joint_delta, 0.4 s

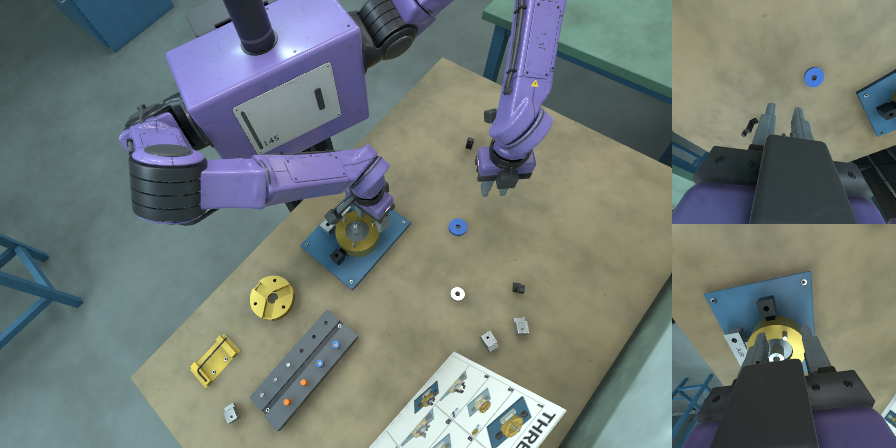R joints 124 -3 60 113 -49 -59 1, 312 68 81, 0 2 -100, 93 37 1, 48. L joints 162 50 7 126 -46 -68 30, 401 311 134, 0 1 -100, -45 -89 -1, 25. Torso joints 785. Base. Camera 678 -68 898, -44 6 -90, 43 89 -15

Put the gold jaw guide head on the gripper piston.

R563617505572552451502500 L497498503499500501501500 B500500500
